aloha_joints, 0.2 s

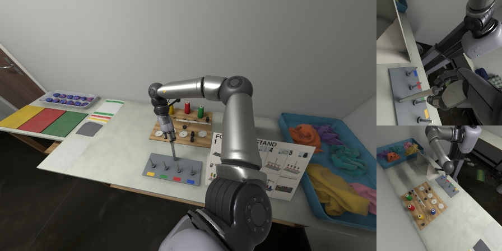R joints 126 54 42 92 139 97 50, 402 -246 253, 0 0 -100, -90 44 0, 29, tips 13 19 104, 20 60 105, 6 60 105, -8 34 55. Torso joints 826. Base. Head -45 49. Camera 106 -58 716, 46 -47 -75, -71 -70 0
[2.193, 0.947, 0.741, 1.602, 2.419, 1.689, 0.870, 0.35, 0.013, 0.019, 0.104, 0.020, 0.060, 0.105, 0.006, 0.060, 0.105, -0.008, 0.034, 0.055, 0.826, 0.000, 0.000, 0.000, -0.791, 0.849]

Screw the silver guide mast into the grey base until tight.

[2.171, 0.835, 0.775, 1.659, 2.217, 1.822, 0.430, 0.35, 0.013, 0.019, 0.104, 0.020, 0.060, 0.105, 0.006, 0.059, 0.105, -0.008, 0.034, 0.055, 0.826, 0.000, 0.000, 0.000, -0.790, 0.849]
